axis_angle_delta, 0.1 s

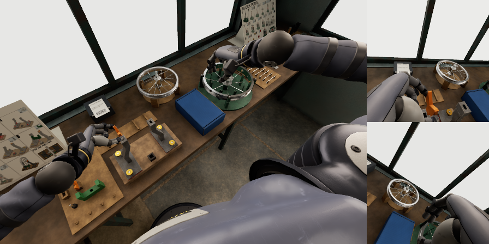R 461 -340 389, 21 2 -98, 97 8 21, 33, tips 14 23 124, 24 71 125, 6 71 125, -10 40 66, -22 39 59. L 464 49 279, 15 -75 -64, -98 -20 1, 23, tips 15 -22 124, 15 -73 125, 6 -45 63, -10 -42 56, -22 -42 51. Base. Head -27 57. Camera 113 -32 773, 49 -25 -84, -45 -89 0

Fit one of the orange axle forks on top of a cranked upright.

right position: 0.0 0.0 0.0; gripper: 3.3; thumb: 0.0 0.0 0.0; index: 0.0 0.0 0.0; middle: 0.0 0.1 0.0; ring: 0.0 0.0 0.0; little: 0.0 0.0 -0.1
left position: 0.0 0.0 -0.7; rotation: 0.97 0.23 0.00 2.9; gripper: 0.7; thumb: 0.3 -1.7 -0.4; index: 0.2 1.7 -0.4; middle: 0.0 0.0 0.0; ring: 0.0 0.0 0.0; little: 0.0 0.0 0.0
head: 0.1 0.0
